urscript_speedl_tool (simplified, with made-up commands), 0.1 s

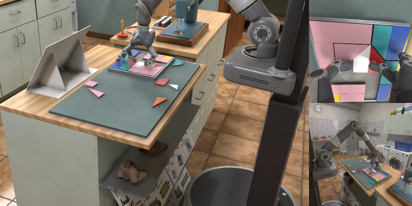R -38 711 1743, -5 100 1, -93 -5 36, 44, tips 0 -35 158, 30 111 168, 0 32 160, -30 111 168. Base. Camera 756, 2 48 88, 100 -5 0

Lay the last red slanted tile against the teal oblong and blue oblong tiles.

speedl(in_tool([0.061, -0.110, -0.081, 0.14, 0.15, 0.03]), a=5)
rq_move(181)
set_thumb([0.000, 0.000, 0.000])
set_index([0.000, 0.033, -0.017])
set_middle([0.000, 0.000, 0.000])
set_ring([0.000, 0.019, -0.015])
set_base([0.000, 0.000, 0.00])
